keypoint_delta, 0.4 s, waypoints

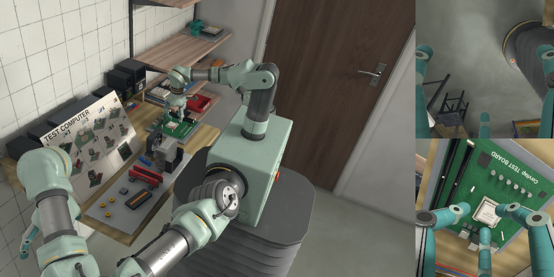R -48 941 1393, 1 100 6, -42 6 -91, 39, tips 0 -31 146, 22 12 146, -22 13 147. L -255 704 474, 0 100 0, 9 0 100, 142, tips 0 82 147, 71 -41 147, -71 -41 147. Base. Camera 1011, 7 60 79, 99 -12 0

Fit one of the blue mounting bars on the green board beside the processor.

R510466396481504478514499503t500507498i495497498m505497498 L500500499501500501501500501 B500500500
